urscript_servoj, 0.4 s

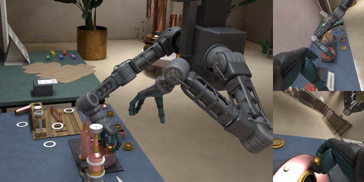R joints 55 3 -67 60 87 -88 -90, 469 76 92, 0 0 -100, -76 65 0, 34, tips 15 22 125, 24 71 126, 7 71 125, -10 40 66. L joints 4 58 16 131 89 -91 -18, 390 299 332, 0 0 -100, -58 82 0, 96, tips 15 12 123, 21 -106 124, 4 -106 125, -13 -107 122. Torso joints 347. Base. Camera 839 1359 851, -33 -88 -35, -94 33 5
servoj([0.9653, 0.0488, -1.1669, 1.0415, 1.5210, -1.5322, -1.5776]) # right
rq_move(164) # right
set_thumb([0.015, 0.022, 0.125]) # right
set_index([0.024, 0.071, 0.126]) # right
set_middle([0.007, 0.071, 0.125]) # right
set_ring([-0.010, 0.040, 0.066]) # right
servoj([0.0760, 1.0040, 0.2830, 2.2873, 1.5484, -1.5809, -0.3065]) # left
rq_move(0) # left
set_thumb([0.015, 0.012, 0.123]) # left
set_index([0.021, -0.106, 0.124]) # left
set_middle([0.004, -0.106, 0.125]) # left
set_ring([-0.013, -0.107, 0.122]) # left
set_torso([0.347])
set_base([0.000, 0.000, 0.0000])

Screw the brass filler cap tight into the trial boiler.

servoj([1.1445, -0.1304, -1.4312, 0.7285, 1.7127, -1.6999, -2.0830]) # right
rq_move(194) # right
set_thumb([0.016, 0.026, 0.125]) # right
set_index([0.024, 0.065, 0.126]) # right
set_middle([0.007, 0.067, 0.125]) # right
set_ring([-0.010, 0.040, 0.065]) # right
servoj([0.0750, 1.0028, 0.2842, 2.2881, 1.5492, -1.5810, -0.3059]) # left
